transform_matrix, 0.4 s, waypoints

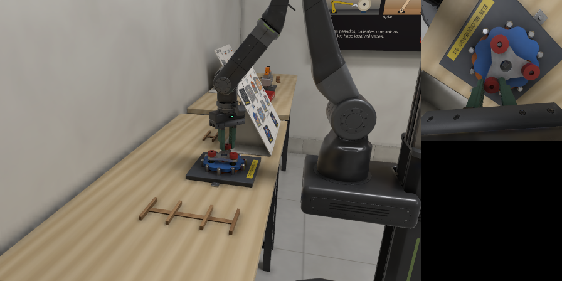R 425 -32 71, 0 0 -100, 71 71 0, 26. Base. Camera 184 1013 494, 26 -90 -35, -96 -27 0
matrix: -0.708 0.706 -0.003 0.425 0.706 0.708 -0.004 -0.032 0.000 -0.005 -1.000 0.071; gripper: 0.026
base: 0.000 0.000 0.000

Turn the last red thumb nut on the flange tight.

matrix: 0.142 0.990 0.004 0.425 0.990 -0.142 -0.002 -0.032 -0.001 0.004 -1.000 0.072; gripper: 0.016
